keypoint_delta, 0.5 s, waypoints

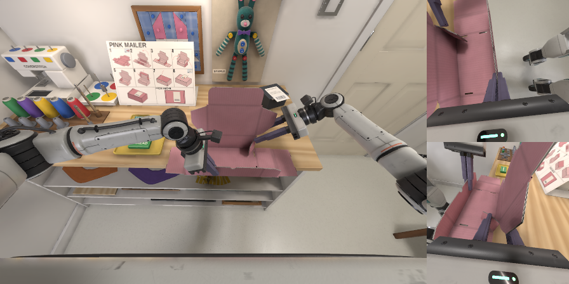R 174 472 400, -81 58 0, 0 0 100, 36. L 6 504 259, 38 92 -1, -2 0 -100, 3. Base. Head 0 52. Camera 551, 0 79 61, 100 0 0

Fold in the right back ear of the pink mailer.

R579467467519524497519524506 L500500500499500505499500496 B500500500
